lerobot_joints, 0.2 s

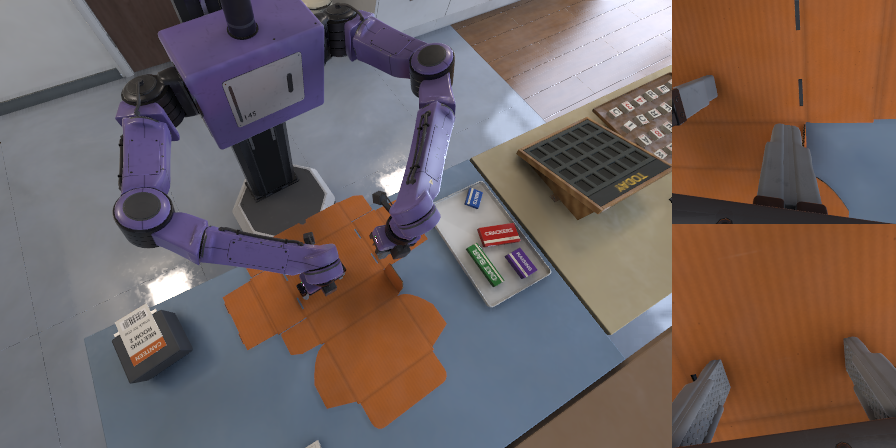R joints 95 26 72 80 -56 -90 79, 563 -108 15, 1 0 -100, 1 100 0, 94. L joints 104 18 73 68 -39 -92 59, 589 50 106, -1 -15 -99, 27 95 -15, 0. Torso joints 669. Base. Camera 703 -187 835, -30 23 -93, 53 85 4
{"right_j1.pos": 95.2, "right_j2.pos": 26.0, "right_j3.pos": 72.4, "right_j4.pos": 79.9, "right_j5.pos": -56.0, "right_j6.pos": -90.2, "right_j7.pos": 79.5, "right_grip.pos": 100, "left_j1.pos": 103.5, "left_j2.pos": 17.7, "left_j3.pos": 72.9, "left_j4.pos": 68.2, "left_j5.pos": -39.1, "left_j6.pos": -92.4, "left_j7.pos": 58.5, "left_grip.pos": 0, "t1.pos": 668.6, "forward.pos": 0.0, "left.pos": 0.0, "turn_left.pos": 0.0}

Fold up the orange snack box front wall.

{"right_j1.pos": 93.9, "right_j2.pos": 25.6, "right_j3.pos": 72.0, "right_j4.pos": 79.2, "right_j5.pos": -56.8, "right_j6.pos": -89.2, "right_j7.pos": 78.8, "right_grip.pos": 100, "left_j1.pos": 103.9, "left_j2.pos": 22.2, "left_j3.pos": 75.2, "left_j4.pos": 83.1, "left_j5.pos": -42.7, "left_j6.pos": -93.6, "left_j7.pos": 50.8, "left_grip.pos": 0, "t1.pos": 668.1, "forward.pos": -0.1, "left.pos": 0.0, "turn_left.pos": 0.0}
